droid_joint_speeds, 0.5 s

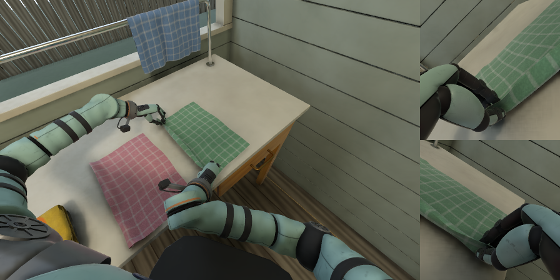R joints 46 -5 -74 100 35 -147 165, 366 123 860, 39 19 -90, 86 -42 28, 0, tips 13 34 104, 17 46 105, 3 47 104. L joints 22 68 -22 87 118 -46 -29, 525 370 860, 17 -24 -96, -79 55 -28, 0, tips 15 -33 103, 18 -45 105, 4 -44 105. Torso joints 243. Base. Head 17 46. Camera 134 27 1360, 57 20 -80, 29 -96 -4

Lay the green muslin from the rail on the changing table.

[0.01, 0.03, 0.03, 0.05, 0.05, 0.06, -0.05, 0.88, -0.005, -0.038, 0.013, 0.001, 0.032, 0.010, 0.000, 0.013, 0.006, 0.05, 0.05, -0.07, 0.02, -0.06, -0.01, 0.13, 0.90, -0.004, 0.032, 0.013, 0.001, -0.029, 0.009, -0.002, -0.022, 0.007, 0.000, 0.000, 0.000, 0.000, 0.00, 0.00]
